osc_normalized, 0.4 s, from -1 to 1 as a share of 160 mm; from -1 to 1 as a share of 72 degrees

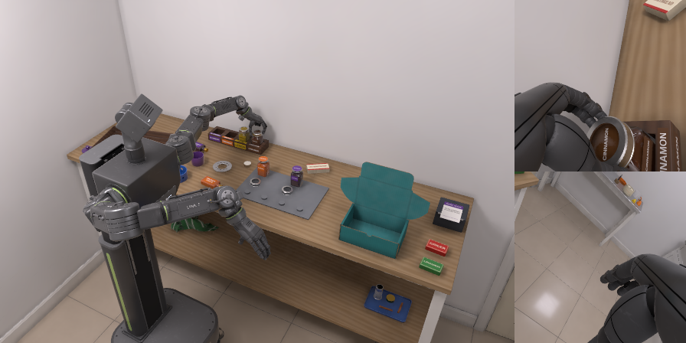R 576 -65 311, 0 0 -100, 100 0 0, 81, tips 13 -10 103, 18 89 104, 3 90 105, -11 90 102, -24 88 86. L 65 839 108, 0 0 -100, -77 -64 0, 51, tips 13 -7 105, 20 -70 106, 5 -70 106, -8 -35 49, -18 -33 44. Base. Camera 1110 -931 1348, -41 69 -59, 87 50 -2

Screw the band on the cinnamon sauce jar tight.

[-0.003, 0.000, 0.002, 0.000, 0.000, 0.000, -1.00, 0.000, 0.000, 0.000, 0.000, 0.000, 0.000, 0.000, 0.000, 0.000, 0.000, 0.000, 0.000, 0.000, 0.000, 0.000, -0.015, -0.001, 0.009, -0.002, 0.008, 0.420, -0.44, 0.000, 0.020, 0.002, -0.001, -0.030, 0.000, 0.000, -0.023, 0.002, 0.000, 0.000, 0.000, 0.000, 0.000, 0.000, 0.000, 0.000, 0.000]
